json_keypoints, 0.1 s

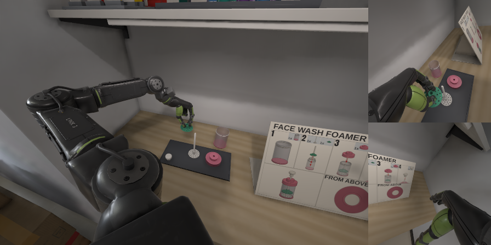R 545 -162 358, 0 0 -100, 100 0 0, 96, tips 15 -12 123, 21 106 124, 4 106 125, -13 107 122, -28 104 102. L 308 510 186, 2 -34 -94, -100 -9 1, 9, tips 15 -33 124, 24 -55 126, 6 -58 125, -10 -42 56, -22 -42 51. Base. Head 62 38. Camera 62 78 585, 37 69 -62, 88 -47 0
{"right": {"points": [545.5, -161.4, 478.0, 487.1, -161.5, 358.2, 603.1, -161.5, 357.8], "thumb": [15.0, -12.0, 123.1], "index": [21.1, 105.7, 124.2], "middle": [4.0, 106.3, 125.3], "ring": [-12.5, 106.7, 121.6], "little": [-28.1, 104.4, 102.2]}, "left": {"points": [305.1, 551.0, 299.2, 293.3, 509.2, 186.4, 321.9, 511.7, 186.1], "thumb": [14.6, -32.9, 123.8], "index": [24.1, -55.1, 126.0], "middle": [5.6, -58.2, 125.1], "ring": [-10.3, -42.3, 56.1], "little": [-21.8, -41.8, 51.2]}, "base": [0.0, 0.0, 0.000], "head": [1.082, 0.665]}

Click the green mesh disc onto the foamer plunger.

{"right": {"points": [545.5, -161.5, 477.9, 487.1, -161.7, 358.1, 603.1, -161.7, 357.7]}, "left": {"points": [305.0, 551.3, 298.8, 297.6, 509.8, 186.1, 317.5, 511.5, 185.9], "thumb": [16.9, -46.1, 119.7], "index": [21.9, -46.5, 122.5], "middle": [5.4, -51.0, 121.9], "ring": [-10.4, -42.8, 55.5], "little": [-21.1, -41.0, 51.8]}, "base": [0.1, 0.0, 0.000]}
